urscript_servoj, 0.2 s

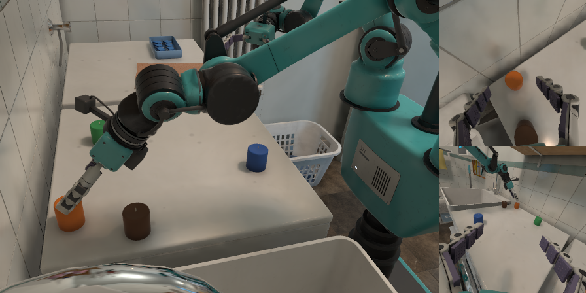R joints 58 28 162 76 102 88, 404 -318 175, 69 68 -24, 70 -72 -1, 116. L joints -2 52 118 17 55 152, 843 94 97, 56 -26 -79, -42 -91 0, 98. Torso joints 140. Camera 769 659 534, -26 -80 -54, -96 28 5
servoj([1.0160, 0.4933, 2.8319, 1.3263, 1.7832, 1.5285]) # right
rq_move(0) # right
servoj([-0.0266, 0.9091, 2.0586, 0.2994, 0.9679, 2.6469]) # left
rq_move(39) # left
set_torso([0.140])

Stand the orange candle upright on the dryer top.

servoj([1.0158, 0.4946, 2.8327, 1.3269, 1.7834, 1.5288]) # right
servoj([-0.0290, 0.9183, 2.0641, 0.2938, 0.9659, 2.6515]) # left
